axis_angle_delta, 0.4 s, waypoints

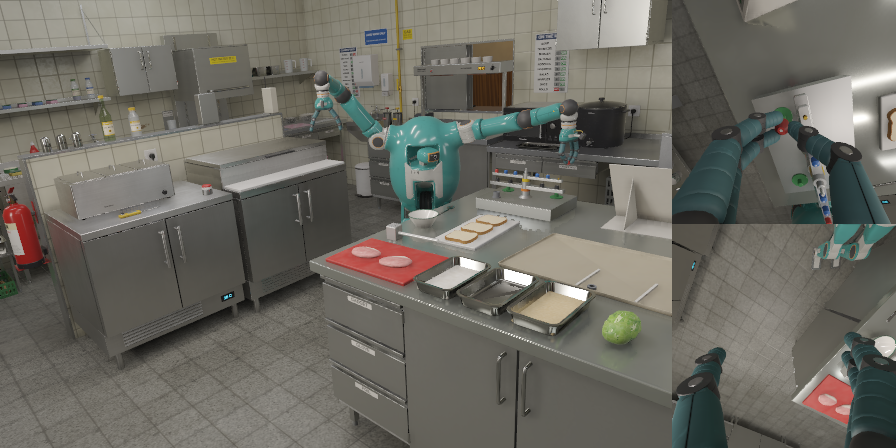R 385 -456 444, 0 0 -100, 0 100 0, 126, tips 0 -75 146, 12 74 147, -12 74 147. L 455 650 244, -3 5 -100, 58 -81 -5, 5, tips 0 12 145, 12 -9 147, -12 -11 147. Base. Camera 2875 96 792, -93 -20 -32, -19 98 -9

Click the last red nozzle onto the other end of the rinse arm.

right position: 0.0 0.0 0.0
left position: 0.5 -3.3 -1.9; rotation: 0.16 -0.11 0.98 14.6; gripper: 0.0; thumb: 0.0 -0.7 -0.3; index: 0.0 0.5 -0.2; middle: 0.0 0.6 -0.2
base: 0.0 0.0 0.0
